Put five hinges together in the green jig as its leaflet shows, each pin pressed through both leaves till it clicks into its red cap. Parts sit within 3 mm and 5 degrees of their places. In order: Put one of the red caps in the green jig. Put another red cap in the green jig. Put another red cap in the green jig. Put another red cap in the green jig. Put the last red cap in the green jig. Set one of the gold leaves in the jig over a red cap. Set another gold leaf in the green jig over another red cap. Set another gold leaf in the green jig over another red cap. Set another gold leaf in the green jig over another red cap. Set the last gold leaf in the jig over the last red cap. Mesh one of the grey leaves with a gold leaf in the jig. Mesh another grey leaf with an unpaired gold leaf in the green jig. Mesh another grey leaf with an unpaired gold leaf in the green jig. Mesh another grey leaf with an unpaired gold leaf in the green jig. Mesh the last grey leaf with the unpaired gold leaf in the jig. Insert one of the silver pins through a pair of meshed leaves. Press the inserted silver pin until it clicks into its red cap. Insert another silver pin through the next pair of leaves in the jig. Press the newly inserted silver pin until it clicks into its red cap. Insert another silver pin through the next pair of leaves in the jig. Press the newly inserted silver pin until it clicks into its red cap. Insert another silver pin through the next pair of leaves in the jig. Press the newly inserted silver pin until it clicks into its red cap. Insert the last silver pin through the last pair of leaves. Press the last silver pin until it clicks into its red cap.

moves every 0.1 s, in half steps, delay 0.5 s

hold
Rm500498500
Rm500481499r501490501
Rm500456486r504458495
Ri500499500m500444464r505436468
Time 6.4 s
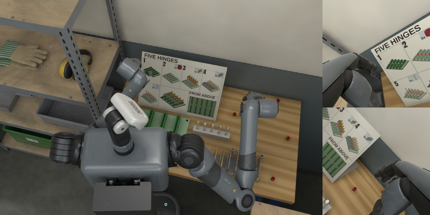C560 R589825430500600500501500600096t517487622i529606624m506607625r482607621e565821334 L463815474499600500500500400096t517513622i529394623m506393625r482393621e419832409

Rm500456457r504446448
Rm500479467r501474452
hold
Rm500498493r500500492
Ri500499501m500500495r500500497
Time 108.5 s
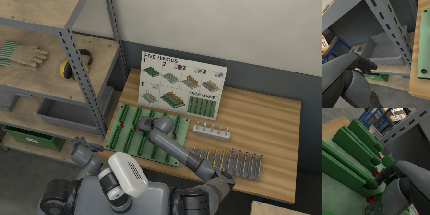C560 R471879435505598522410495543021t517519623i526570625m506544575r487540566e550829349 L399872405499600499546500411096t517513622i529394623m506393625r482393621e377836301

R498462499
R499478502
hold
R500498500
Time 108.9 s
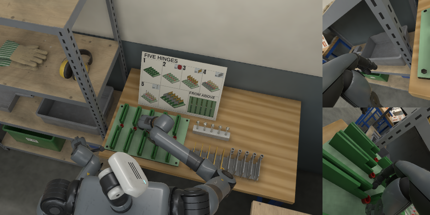C560 R472874435505598522410495543020t517521623i526570625m506544575r487540566e551829350 L399872405499600499546500411096t517513622i529394623m506393625r482393621e377836301

hold
hold
Rt500500501i500502501m500500501
Rt500492502i501511503m500501512
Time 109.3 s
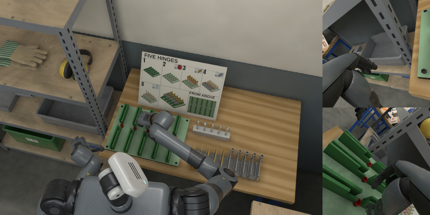C560 R471866435505597522410495543018t517522623i526570625m506544575r487540566e552827352 L399872405499600499546500411096t517513622i529394623m506393625r482393621e377836301

Rt500480502i502522502m500515535
Rt500470499i503530498m500537546
Rt500472497m500558537
Ri502516496m500545517
Rm500528502
Rm500513499
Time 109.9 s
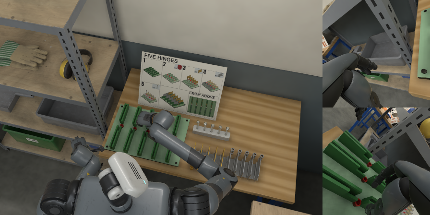C560 R471866435505598522410495543025t517519625i526576627m506544581r487540566e552827352 L399872405499600499546500411096t517513622i529394623m506393625r482393621e377836301

Ri500501500
Rm500504500
hold
hold
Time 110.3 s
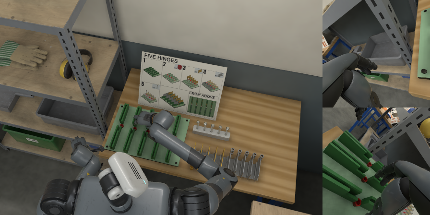C560 R471866435505598522410495543096t517488622i529604624m506598625r487540566e552827352 L399872405499600499546500411096t517513622i529394623m506393625r482393621e377836301

hold
hold
hold
hold
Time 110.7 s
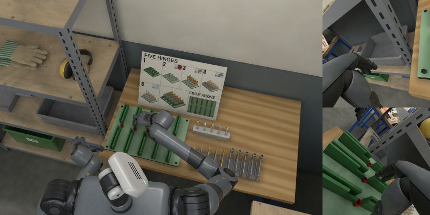C560 R471866435505598522410495543096t517488622i529607623m506607625r487540566e552827352 L399872405499600499546500411096t517513622i529394623m506393625r482393621e377836301

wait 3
R500488500t500505501i500499500m500499500
R503474499t500513502i499494501m500493500
R508466495t500518502i499489501m500488500
R515464489497498501500t500515501i499485501m500488500
R534476477496496500500t500512500i499487500m500488500
R549490465493496502500t500512500i499488500m500488500
R555496461493496502500t500515500i499488500m500488500
R557496462493494502500t500516500i499488500m500488500
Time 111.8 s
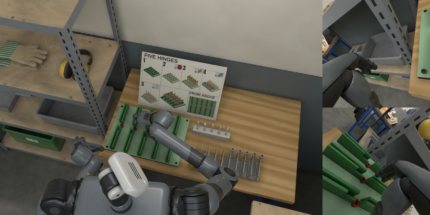C560 R472864435505598522410495543096t517492623i529604624m506605625r487540566e553826352 L399872405499600499546500411096t517513622i529394623m506393625r482393621e377836301

R557496462491494501500i499488500m500488500
R555498461491494501500t500509500i499488500m500488500
R555498461494494500500t500508500i499488500m500488500
R555498461494496500500t500502500i499490500m500488500
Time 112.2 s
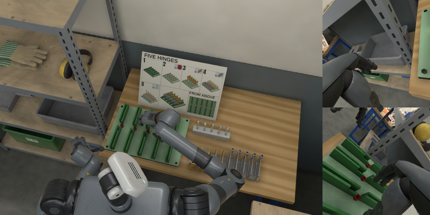C560 R478858430503598519409495541063t517510624i527587625m506590625r487540566e560823349 L399872405499600499546500411096t517513622i529394623m506393625r482393621e377836301

R555498461491496501500t500503500i499494500m500495500
R557500462491494501500t500503500i500497500m500495500
R557500464493494502500t500504499i500498499m500499499
R555500463493494502500t500502500i500499500m500497500e525474456
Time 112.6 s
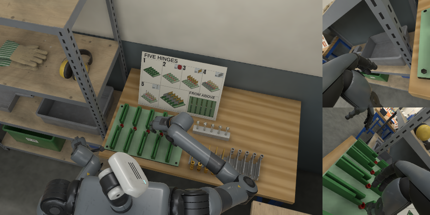C560 R491858421502599514407496537032t517525624i526573625m506575625r487540566e570819340 L399872405499600499546500411096t517513622i529394623m506393625r482393621e377836301

R555500461491494501500
R555500461491496501500
R555500463492496499500
R552500464494494500500
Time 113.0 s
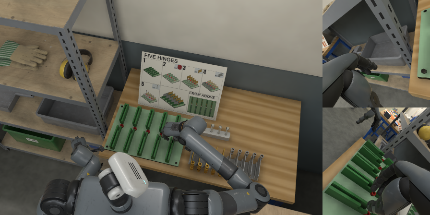C560 R503857412501600509406497534018t517529624i525563625m506565625r487540566e578813330 L399872405499600499546500411096t517513622i529394623m506393625r482393621e377836301

R541500471493496502500
R529500479496498500500
R516500491498498499500
hold
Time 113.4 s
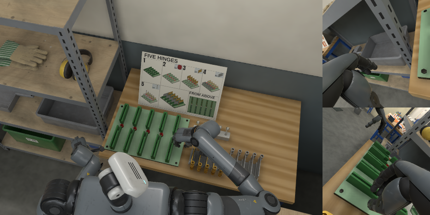C560 R514857405499600505405498530015t517531624i525562625m506562625r487540566e584806320 L399872405499600499546500411096t517513622i529394623m506393625r482393621e377836301

hold
R500500500
hold
R504508500
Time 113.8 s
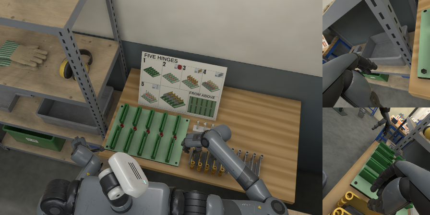C560 R525857397499600500404498527014t517531624i525562625m506562625r487540566e586800313 L399872405499600499546500411096t517513622i529394623m506393625r482393621e377836301

R506520500
R506530502
R504534501
R502530501
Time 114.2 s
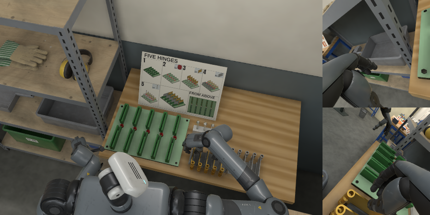C560 R526857397499600500404499527014t517531624i525562625m506562625r487540566e587800313 L399872405499600499546500411096t517513622i529394623m506393625r482393621e377836301

R501524498
R499512497
hold
R500500500
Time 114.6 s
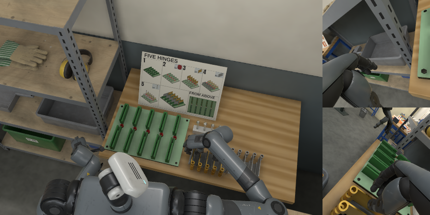C560 R527861397499600500404499527014t517531624i525562625m506562625r487540566e586801313 L399872405499600499546500411096t517513622i529394623m506393625r482393621e377836301

Rt500503500i500497500m500497500
Rt500506500i499494500m500495500
Rm500495500
Rt500506500i499494500m500494500
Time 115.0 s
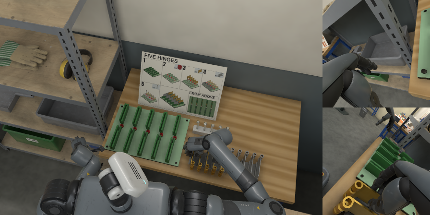C560 R527866397499600500404499527014t517531624i525562625m506562625r487540566e585803313 L399872405499600499546500411096t517513622i529394623m506393625r482393621e377836301

Rt500506500i499494500m500494500
Rt500505500m500494500
Rt501510496i500495497m500496497r500500499
Rt503520491i499490495m500492494r500500497
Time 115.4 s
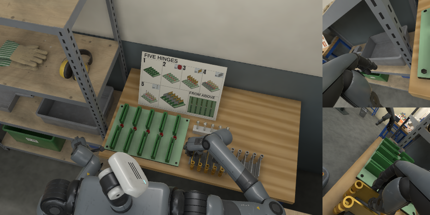C560 R527866397499600500404499527007t517535624i525559625m506559625r487540566e585803313 L399872405499600499546500411096t517513622i529394623m506393625r482393621e377836301

Rt504529486i499486493m500488492
Rt504527487r500500497
Ri499485493m500487493r500500497
Rr500500497
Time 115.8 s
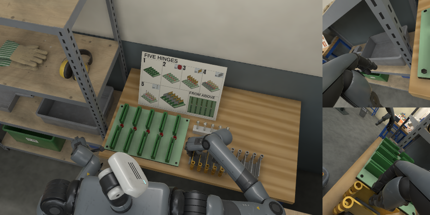C560 R527866397499600500404499527000t516538625i524554626m506554626r487540566e585803313 L399872405499600499546500411096t517513622i529394623m506393625r482393621e377836301

Rr500500497
hold
Ri499485494r500501497
hold
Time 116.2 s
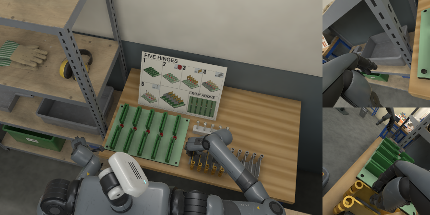C560 R527867397499600500404499527000t516541623i524554625m506554624r487540563e585803313 L399872405499600499546500411096t517513622i529394623m506393625r482393621e377836301

R500496500
Rr500501499
hold
hold
R501488498r500501499
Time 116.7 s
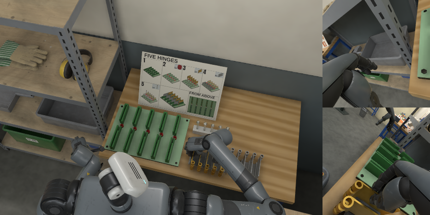C560 R527866397499600500404499527000t516541623i524554624m506554624r487540559e585803313 L399872405499600499546500411096t517513622i529394623m506393625r482393621e377836301

R500476500
R494462504
R484452509
R461456524
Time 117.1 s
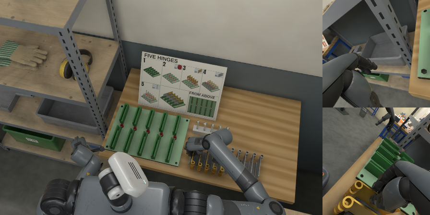C560 R527866397499600500404499527000t516541623i524554625m506554624r487542557e585803313 L399872405499600499546500411096t517513622i529394623m506393625r482393621e377836301

R438462539499500502500
R425462551
R419462555
R416466554501500503500
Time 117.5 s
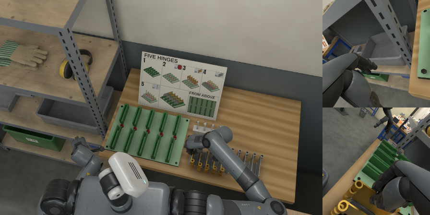C560 R526860398499600500404499527000t516541623i524554625m506554624r486543557e586802313 L399872405499600499546500411096t517513622i529394623m506393625r482393621e377836301

R413472555
R413478555501500503500
R412484557503498503500
R412492557
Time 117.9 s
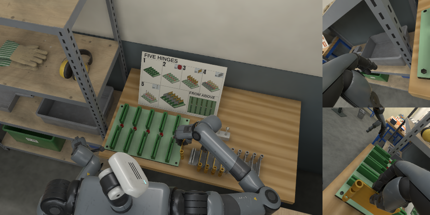C560 R512852407498600499404498527000t516541623i524554625m506554624r486543557e583805325 L399872405499600499546500411096t517513622i529394623m506393625r482393621e377836301

R412496559
R412498557501500503500
R412498557
R412498557503500503500
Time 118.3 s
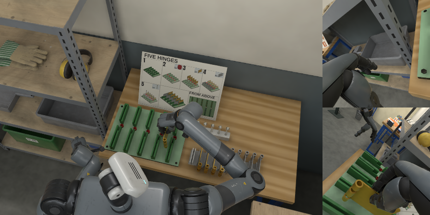C560 R493846419497600499404497526000t516541623i524554625m506554624r486543557e574811344 L399872405499600499546500411096t517513622i529394623m506393625r482393621e377836301

R412498557
R412498557503500503500
R414498557
R419498555503500503500
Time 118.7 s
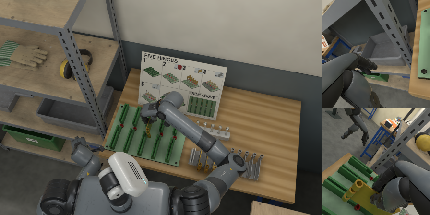C560 R474846432496600499403496525000t516541623i524554625m506554624r486543557e560813361 L399872405499600499546500411096t517513622i529394623m506393625r482393621e377836301

R426498549
R448498536
R471498521501500503500
R488498508t505526488i499484493m500488494
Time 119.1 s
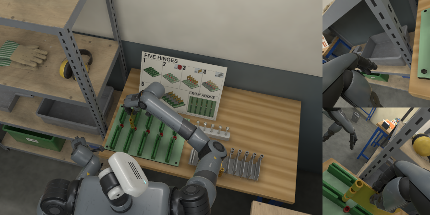C560 R456846442495600500403495524000t516541623i524554625m506554624r486543557e542811374 L399872405499600499546500411096t517513622i529394623m506393625r482393621e377836301

hold
hold
R502500501
hold
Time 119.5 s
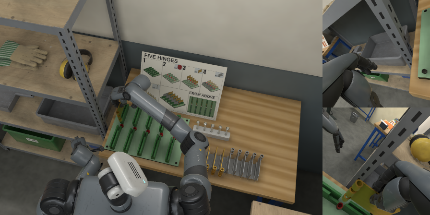C560 R440846453494600500403494524000t516541623i524554625m506554624r486543557e525805382 L398872405499600499546500411096t517513622i529394623m506393625r482393621e377836301

R503510499
R504522500
R504534500
R504538500498500499500
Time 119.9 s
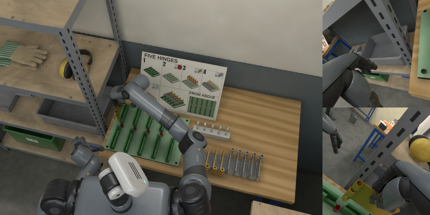C560 R439846454493600501403493524000t517541623i524554625m506554624r486543557e523804382 L399872405499600499546500411096t517513622i529394623m506393625r482393621e377836301

R503534499
R500526500
R501520503
R504516506
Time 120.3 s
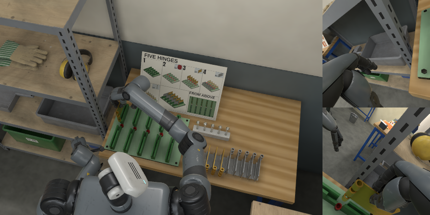C560 R439849454493600501403493524000t517541623i524554625m506554624r486543557e523805381 L399872405499600499546500411096t517513622i529394623m506393625r482393621e377836301

R502518505
R501520503
R500520500
R501516498
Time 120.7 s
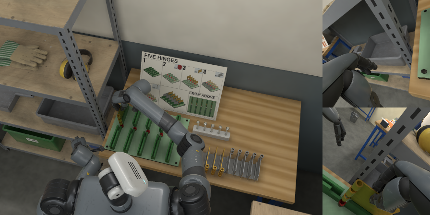C560 R440857454493600500403494524000t517541623i524554625m506554624r486543557e521807380 L399872405499600499546500411096t517513622i529394623m506393625r482393621e377836301

R501508498
hold
hold
R500500500t502513495i499491497m500494497
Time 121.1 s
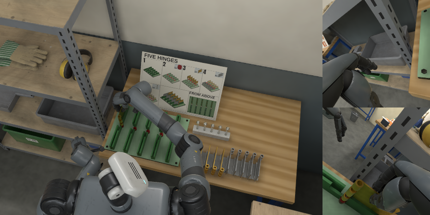C560 R440861455493600500403494524000t517541623i524554625m506554624r486543557e519808380 L399872405499600499546500411096t517513622i529394623m506393625r482393621e377836301

Rt500499500i500499500m500499500
Ri500501500m500501500
Rt500499500i500502500m500502500
Rt500499500i500503500m500503500
Rt500498500i500503500m500503500
Rt500493500i501506500m500506500r500499504
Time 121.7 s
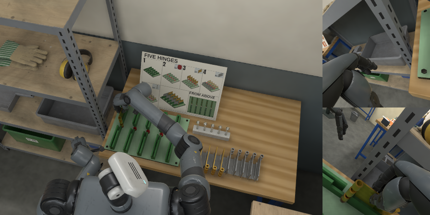C560 R440863455493600500403494524000t517540623i524554625m506554624r486543557e519809380 L399872405499600499546500411096t517513622i529394623m506393625r482393621e377836301

Rt500494500r500499505
Rm500503500r500499505
Ri500501499r500499505
Rr500499505
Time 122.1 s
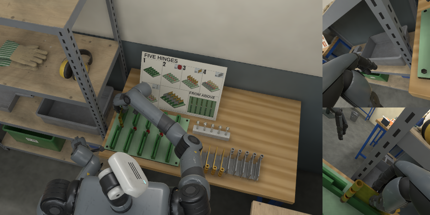C560 R440863455493600500403494524003t516538624i524557625m506557625r486543557e519809380 L399872405499600499546500411096t517513622i529394623m506393625r482393621e377836301

Rr500499504
hold
Rr500500501
hold
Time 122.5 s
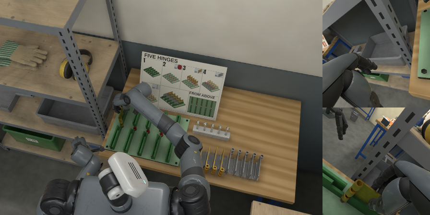C560 R440863455493600500403494524014t516532624i525562625m506562625r487542561e519809380 L399872405499600499546500411096t517513622i529394623m506393625r482393621e377836301

hold
hold
hold
R500502500
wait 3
R500490500
R501478498
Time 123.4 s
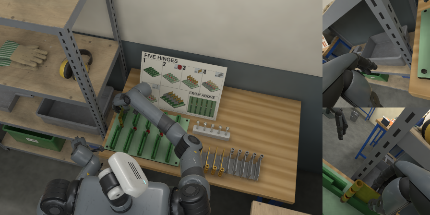C560 R440863455493600500403494524014t516532623i525562624m506562625r487541566e519809380 L399872405499600499546500411096t517513622i529394623m506393625r482393621e377836301

R506466496
R514458492
R532464478
R557474464e575514481
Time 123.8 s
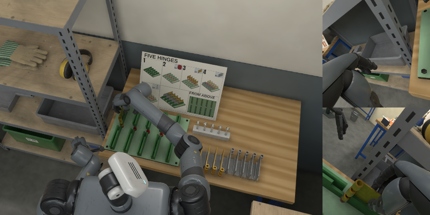C560 R440863455493600500403494524014t516532623i525562624m506562625r487541566e518809380 L399872405499600499546500411096t517513622i529394623m506393625r482393621e377836301

R573484453498500499500
R584490446499500497500
R588496443
R586500443
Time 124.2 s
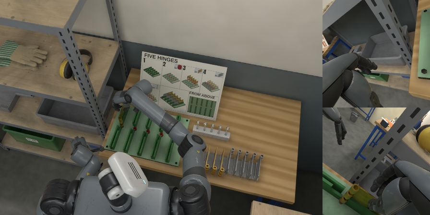C560 R442855454493600500403493524014t516532623i525562624m506562625r487541566e522808380 L399872405499600499546500411096t517513622i529394623m506393625r482393621e377836301

R585502445498500499500
R587504445497502497500
R585504445
R585504445
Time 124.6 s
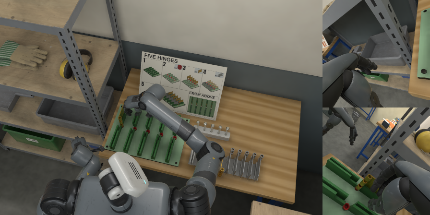C560 R459852443494600501403494525014t516532623i525562624m506562625r487541566e540812374 L399872405499600499546500411096t517513622i529394623m506393625r482393621e377836301

R588506443
R585508445499500497500
R585508445
R587508445
